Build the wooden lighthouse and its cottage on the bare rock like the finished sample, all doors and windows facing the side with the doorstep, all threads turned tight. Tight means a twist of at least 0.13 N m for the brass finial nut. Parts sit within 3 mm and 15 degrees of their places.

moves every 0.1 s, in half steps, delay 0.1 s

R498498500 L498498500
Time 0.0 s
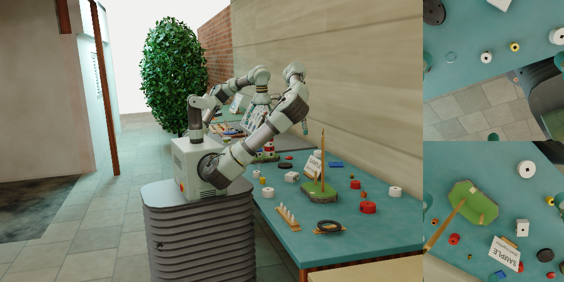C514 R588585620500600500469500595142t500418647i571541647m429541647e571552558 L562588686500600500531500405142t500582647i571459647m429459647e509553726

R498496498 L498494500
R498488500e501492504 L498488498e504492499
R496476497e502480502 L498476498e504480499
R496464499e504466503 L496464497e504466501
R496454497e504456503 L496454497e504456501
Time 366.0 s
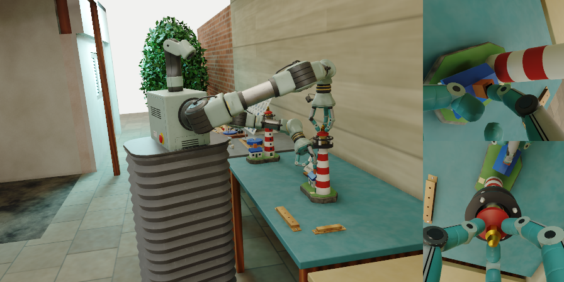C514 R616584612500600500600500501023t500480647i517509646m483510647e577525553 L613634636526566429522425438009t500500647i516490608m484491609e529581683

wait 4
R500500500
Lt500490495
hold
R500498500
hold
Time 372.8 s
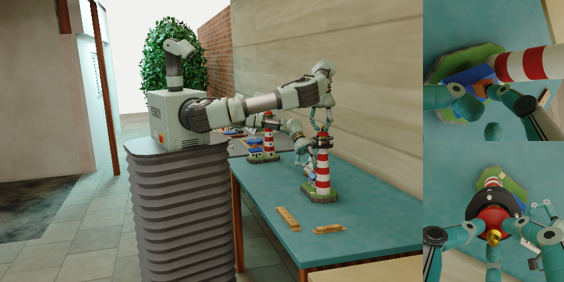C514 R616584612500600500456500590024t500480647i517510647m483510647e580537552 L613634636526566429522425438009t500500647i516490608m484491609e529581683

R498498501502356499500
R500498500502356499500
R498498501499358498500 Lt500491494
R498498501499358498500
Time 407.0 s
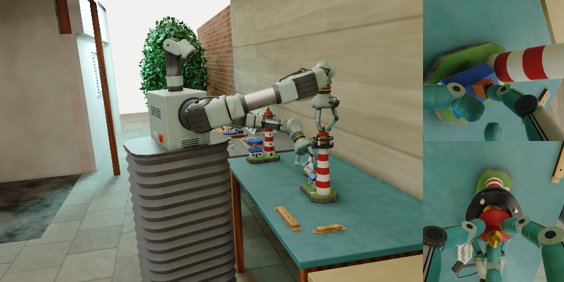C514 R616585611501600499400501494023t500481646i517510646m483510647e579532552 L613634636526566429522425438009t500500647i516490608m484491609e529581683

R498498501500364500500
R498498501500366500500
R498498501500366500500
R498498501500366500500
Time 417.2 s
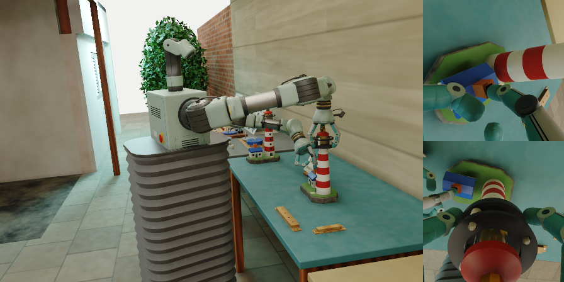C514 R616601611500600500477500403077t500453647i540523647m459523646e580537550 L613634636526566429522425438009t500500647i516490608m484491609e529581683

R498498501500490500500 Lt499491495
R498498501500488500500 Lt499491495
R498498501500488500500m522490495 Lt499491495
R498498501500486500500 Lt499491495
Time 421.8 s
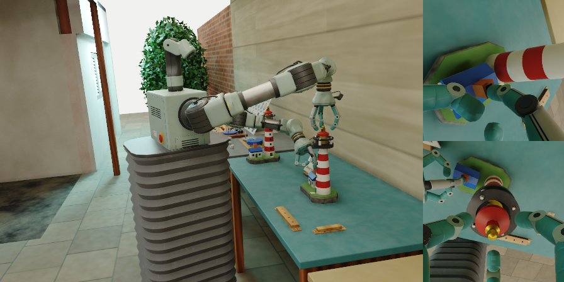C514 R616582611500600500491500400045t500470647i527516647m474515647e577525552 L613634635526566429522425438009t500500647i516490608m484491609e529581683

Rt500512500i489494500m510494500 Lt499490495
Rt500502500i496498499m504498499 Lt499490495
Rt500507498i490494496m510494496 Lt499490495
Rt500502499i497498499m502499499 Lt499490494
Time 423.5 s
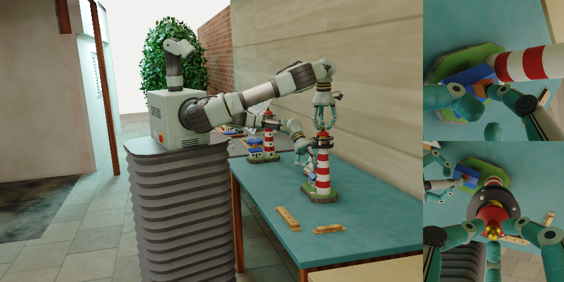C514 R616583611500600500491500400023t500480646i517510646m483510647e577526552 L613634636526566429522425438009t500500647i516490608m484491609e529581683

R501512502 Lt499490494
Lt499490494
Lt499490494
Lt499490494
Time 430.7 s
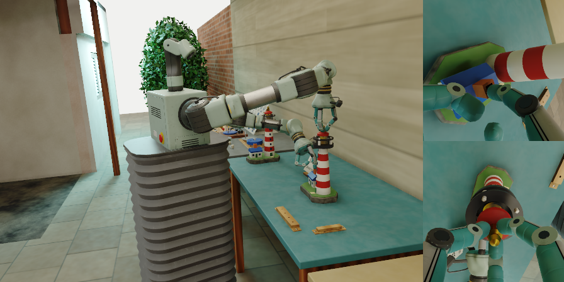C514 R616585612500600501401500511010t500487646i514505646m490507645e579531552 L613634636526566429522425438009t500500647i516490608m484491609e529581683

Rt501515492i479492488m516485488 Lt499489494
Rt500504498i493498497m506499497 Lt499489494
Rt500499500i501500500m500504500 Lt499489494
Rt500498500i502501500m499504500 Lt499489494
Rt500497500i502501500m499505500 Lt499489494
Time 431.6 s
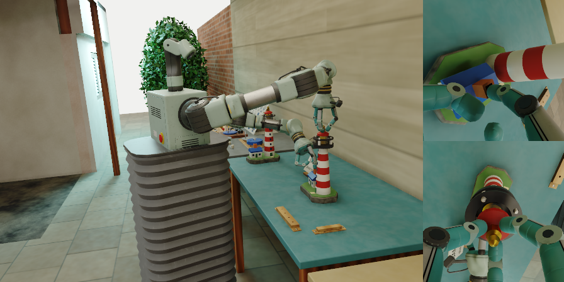C514 R616585611500600501401499512021t500482646i518507646m485511646e578531551 L613634635526566429522425438009t500500647i516490608m484491609e529581683

Rt500498500i500502500m497499500 Lt499490494
R499498498497500499500i500503500 Lt499490494
Lt499490494
Lt499490494
Lt499490494
Lt499490494
Rm499500500 Lt499490494
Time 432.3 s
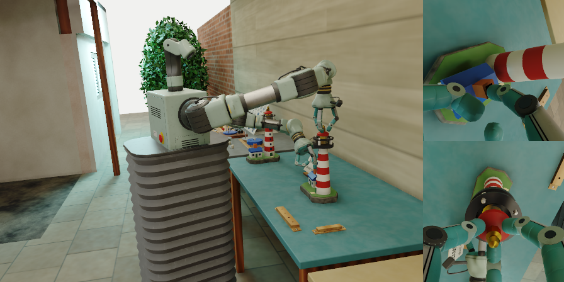C514 R616585611500600500401500512023t500480646i518510646m483510646e578530552 L613634635526566429522425438009t500500647i516490608m484491609e529581683

Lt499490494
R496498501 Lt499490494
Lt499490494
Lt499490494
Lt499490494
Lt499490494
Lt499490494
Lt499490494
Rt500504500i496498500m503498500 Lt499490494
Lt499490494
Rt500504500i496498500 Lt499490494
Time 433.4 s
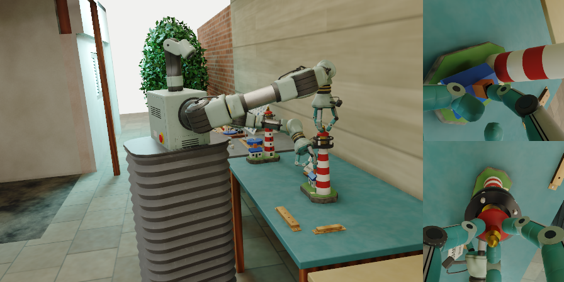C514 R616585611500600500401500512020t500482646i516509646m484509646e578530552 L613634635526566429522425438009t500500647i516490608m484491609e529581683

Rt500504500i496498500m503498500 Lt499490494
Rt500499500i496498500m503498500 Lt499490494
Rt500499500i496498500m499500500 Lt499490495
Rt500505498i495497497m505497498 Lt499490495
Rt500515494i484491490m516491491 Lt499490495
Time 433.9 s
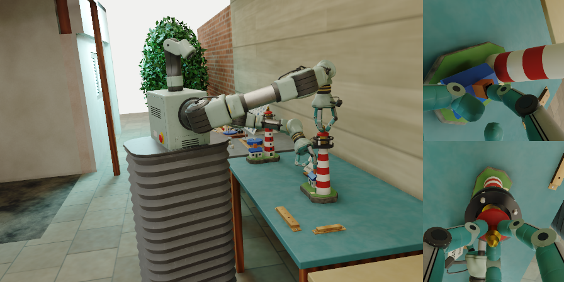C514 R616585611500600500401500512015t500484647i512506647m486508646e578530551 L613634636526566429522425438009t500500647i516490608m484491609e529581683

R499500503t500518492i480489487m520489488 Lt499490494
Rt500516492i481490487 Lt499490494
R497498503500504500500 Lt499490494
R496498501500520500500t500516491i480489486m520489487 Lt499490494
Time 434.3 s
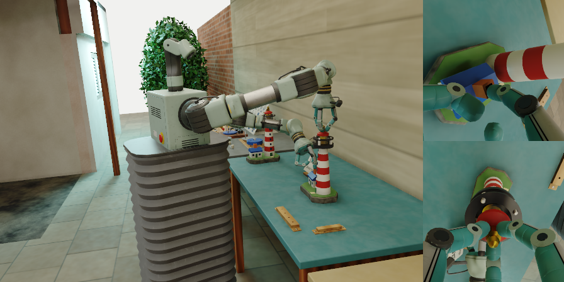C514 R616585611500600500401500512011t500487646i511506646m487507646e578530552 L613634635526566429522425438009t500500647i516490608m484491609e529581683

R498498501500536500500t500515492i482490488m519490488 Lt499490494
R498498501500548500500t500517491i479489486m521488486 Lt499491494
R499498503500552500500t500519489i477488483m523486483 Lt499491495
R498498501500552500500t500516491i478491486m520486486 Lt499490495
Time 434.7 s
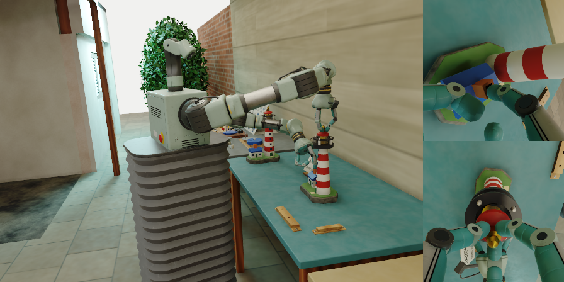C514 R616585611500600500408500540010t500487646i512504646m489509645e579531551 L613634635526566429522425438009t500500647i516490608m484491609e529581683

R498498501500552500500t500514492i480493488m516487489 Lt499490495
R498498501500552500500i479495488m515486489 Lt499490494
R499498503500554500500t500515492i478495487m516484488 Lt499490494
R499498503500554500500t500517491i475495485m518481486 Lt499490494
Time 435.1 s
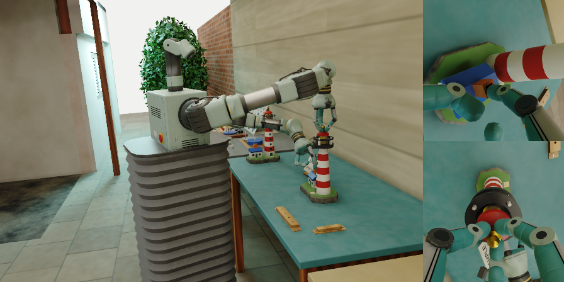C514 R616585611500600500426500567011t500487646i513502645m490511645e579532551 L613634635526566429522425438009t500500647i516490608m484491609e529581683

R499498503500550500500t500519489i472494482m520479483 Lt499490494
R498498501500534500500t500520488i470495481m520477482 Lt499490494
Ri470496481m519477482 Lt499490494
Ri469498482m518476482 Lt499491495
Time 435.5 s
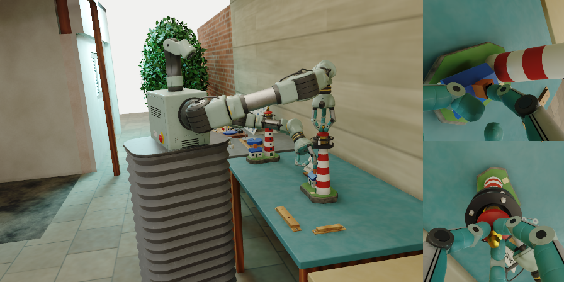C514 R616585611500600500439500579010t500488646i513501645m491512645e579533551 L613634635526566429522425438009t500500647i516490608m484491609e529581683

Lt499491495
Rt501520488i469499482m517475482 Lt499490495
Rt501514492i478495487m513481488 Lt499490495
Rt500504498i493500497m504494497 Lt499490494
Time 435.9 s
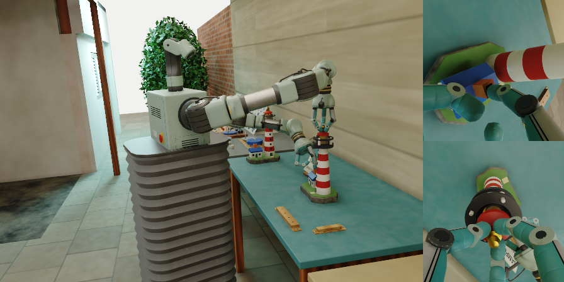C514 R616585611500600500439500579010t500488646i512501645m491512645e579533551 L613634636526566429522425438009t500500647i516490608m484491609e529581683

Rt500499500i501500500m499501500 Lt499490494
Rt500498500i502501500m498501500 Lt499490494
Rt500497500i502502500m497501500 Lt499490494
Rt500497500i502502500m497501500 Lt499491494
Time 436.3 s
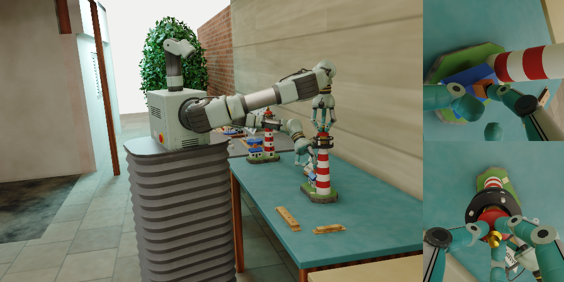C514 R616585611500600500439500580017t500484646i516503645m488514645e579533551 L613634636526566429522425438009t500500647i516490608m484491609e529581683

Lt499491494
Ri502502500m499500500 Lt499490494
R499498503t500498500i501504500m498498500 Lt499490495
Ri501505501m497497501 Lt499490495
R497498503t500498500m497497501 Lt499490495
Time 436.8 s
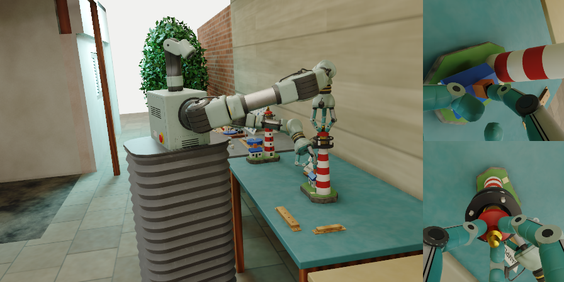C514 R616585611500600500439500580021t500481646i517507646m485512646e579533551 L613634636526566429522425438009t500500647i516490608m484491609e529581683

Ri500503501m497498501 Lt499490494
Lt499490494
Lt499490494
Ri500501500 Lt499490494
Lt499490494
Rt500504500i496498500m504497500 Lt499490494
Lt499490494
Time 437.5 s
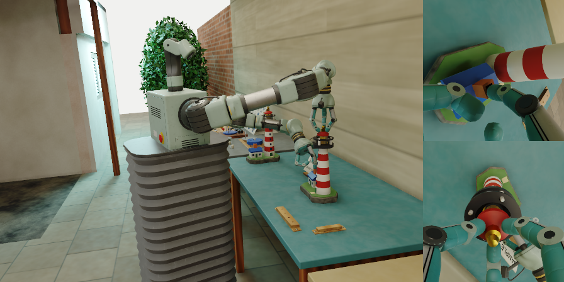C514 R616585611500600500439500580022t500481646i517509647m484510646e579533552 L613634635526566429522425438009t500500647i516490608m484491609e529581683

Ri496498500 Lt499490494
Rt500504501i495497500m504498500 Lt499490494
Rt500499500m500500499 Lt499490494
Rt500501500i498499499m502499499 Lt499490494
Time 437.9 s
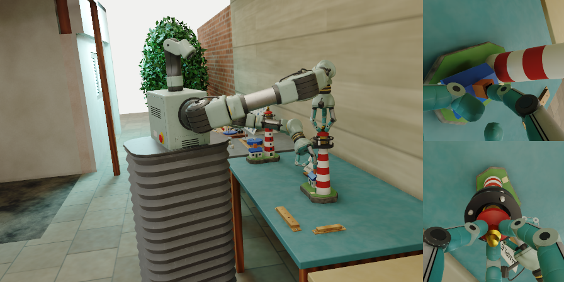C514 R616585611500600500439500580015t500484647i513507647m486508647e579533552 L613634635526566429522425438009t500500647i516490608m484491609e529581683

Rt500509495i488493493m513493493 Lt499490494
Rt500516492i481489487m520488488 Lt499489494
R500498500500504500500t500513493i484491489m517490490 Lt499489494
R500498500500520500500t500514492i481489487m519489488 Lt499489494
R498498501500536500500m518489488 Lt499489494
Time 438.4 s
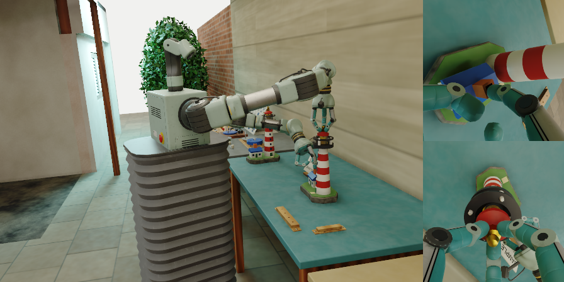C514 R616585612500600500442500581011t500486646i512506646m488507646e579533552 L613634635526566429522425438009t500500647i516490608m484491609e529581683

R498498501500548500500 Lt499489494
R498498501500552500500t500514493i481490488 Lt499489494
R498498501500552500500 Lt499489494
R498498501499552498500i480493488m516487489 Lt499490494
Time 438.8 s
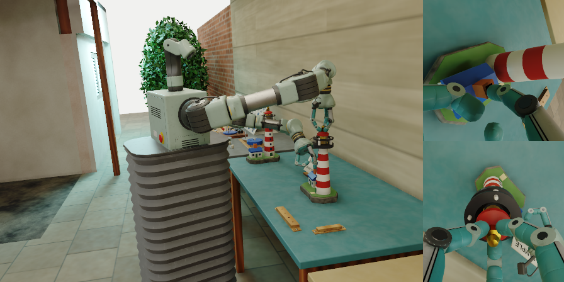C514 R616585611500600500469500595011t500486646i513504646m489509646e579534552 L613634635526566429522425438009t500500647i516490608m484491609e529581683

R498498501499552498500 Lt499490494
R498498501500552500500 Lt499490494
R500498500500554500500i479496489m515484489 Lt499490494
R500498500500550500500t500515491i476496486m517481486 Lt499490494
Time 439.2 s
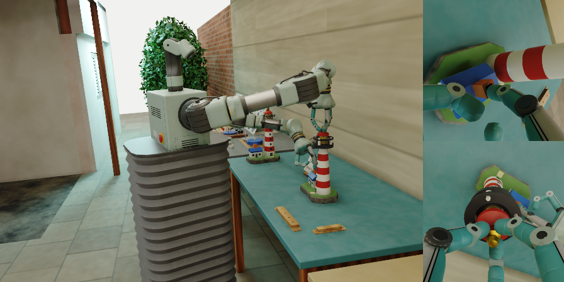C514 R616585611500600500500500600011t500487645i513502645m491511646e580535551 L613634635526566429522425438009t500500647i516490608m484491609e529581683

R498498501500534500500t500517490i473495484m518479484 Lt499490494
Rt500519488i470495481m519476481 Lt499490494
Ri470496482 Lt499490494
Ri470497482m518475482 Lt499490494
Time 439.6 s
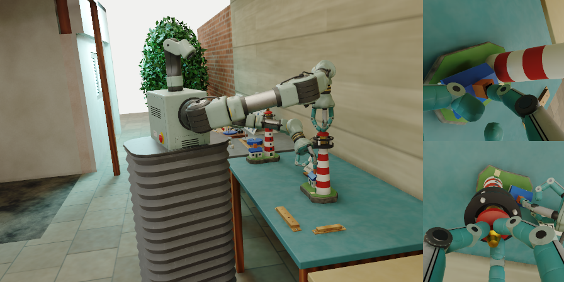C514 R616585611500600500514500599010t500487645i513501645m491511645e580536551 L613634635526566429522425438009t500500647i516490608m484491609e529581683

Ri470498482m518474482 Lt499490494
Rt500514493i477498488m514481488 Lt499490494
Rt500504498i493500497m504494497 Lt499490495
Rt500499500i501500500m499500500 Lt499490495
Rt500498500i502501500m498501500 Lt499490494
Rt500497500i502502500m497501500 Lt499490494
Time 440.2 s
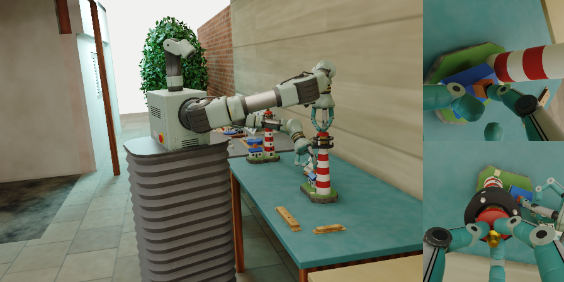C514 R616585611500600500514500599014t500485646i514501646m491512646e580536551 L613634636526566429522425438009t500500647i516490608m484491609e529581683

Lt499490494
Ri501502500 Lt499490494
Rt500501500 Lt499490494
Rt500501500i502502500m498500500 Lt499490494
R500498500t500499500i501504500m497499500 Lt499490494
Rt500497501i501505501m496498501 Lt499490494
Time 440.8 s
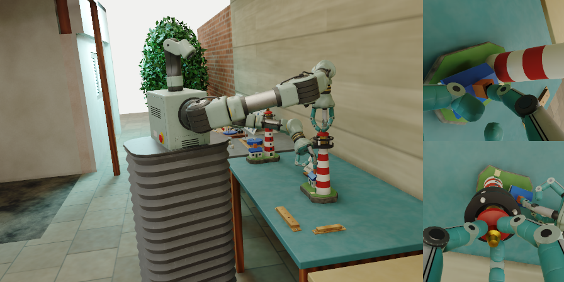C514 R616585611500600500515500599019t500483646i517506646m486512646e580536551 L613634635526566429522425438009t500500647i516490608m484491609e529581683

Lt499490494
Rt500498501i500503501m497498501 Lt499490494
Lt499490494
Lt499490494
Lt499490494
R498496501t500495500i504503500m496503500 Lt499490495
R498488501t500487500i512507500m489507500 Lt499490495
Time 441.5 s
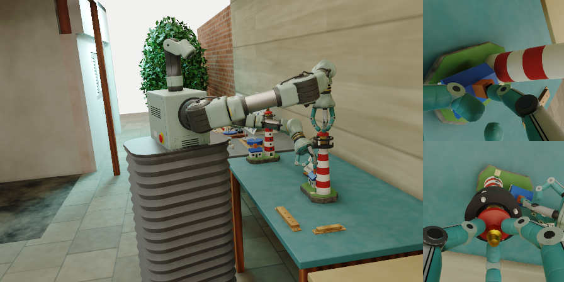C514 R616585611500600500515500599023t500480647i517510647m483510647e580536551 L613634635526566429522425438009t500500647i516490608m484491609e529581683

R498482501t500479500i518511500m482510500 Lt499490494
R498484501t500475500i522513500m477513500 Lt499490494
Rt500474500i524514500m476514500 Lt499490494
Rt500481500i518510500m482510500 Lt499490494
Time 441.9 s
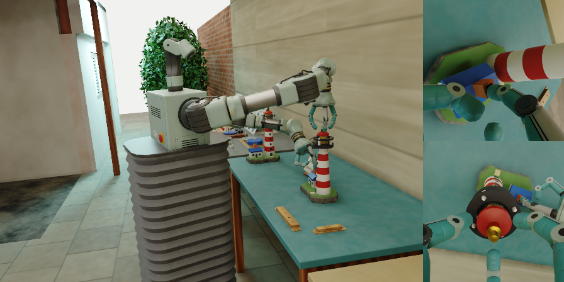C514 R616583611500600500515500599069t500456647i536521647m463521647e579534552 L613634636526566429522425438009t500500647i516490608m484491609e529581683

Lt499490494
Lt499490494
R498504501 Lt499490494
R498526501 Lt499490494
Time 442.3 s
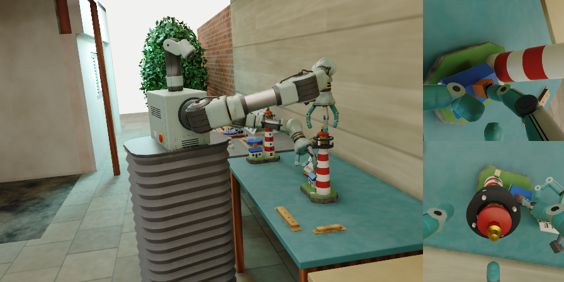C514 R616582611500600500515500599100t500442647i550529647m450529647e579534552 L613634635526566429522425438009t500500647i516490608m484491609e529581683

R498550501 Lt499490494
R500566500 Lt499490494
R500570500 Lt499490494
R498568501 Lt499490494
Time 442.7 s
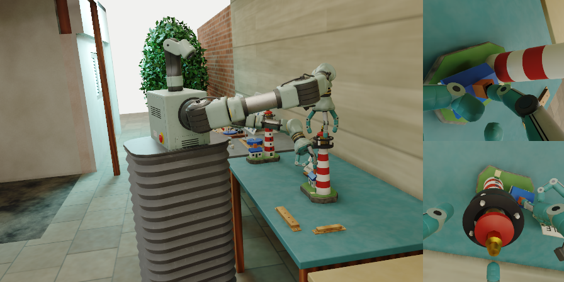C514 R616591611500600500515500599101t500441647i551529647m449529647e581541551 L613634635526566429522425438009t500500647i516490608m484491609e529581683

R498558501 Lt499490495
R498538501 Lt499490495
Lt499490495
Lt499490494
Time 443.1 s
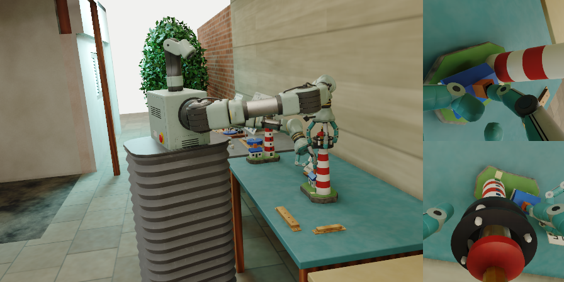C514 R616601611500600500515500599101t500441647i551529647m449529647e581546550 L613634636526566429522425438009t500500647i516490608m484491609e529581683

Lt499490494
Lt499490494
Rt500507500i496498500m503498500 Lt499490494
R498498501 Lt499490494
Rm503498500 Lt499490494
Rt500501500i496498500m504498500 Lt499490494
